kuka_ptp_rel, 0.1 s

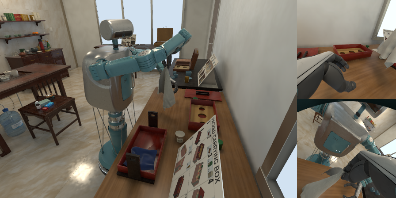R joints 111 6 -75 59 132 -112 -85, 438 -14 371, 0 -1 -100, -90 43 0, 0, tips 12 40 124, 21 45 124, 5 49 126. L joints 67 73 -89 119 68 -12 61, 448 178 111, -7 -74 -67, -100 9 0, 45, tips 15 -17 124, 21 -77 125, 4 -77 125. Torso joints 279. Base. Camera 592 -1000 664, -24 85 -47, 96 26 -3

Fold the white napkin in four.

L: GRIP(45.7)
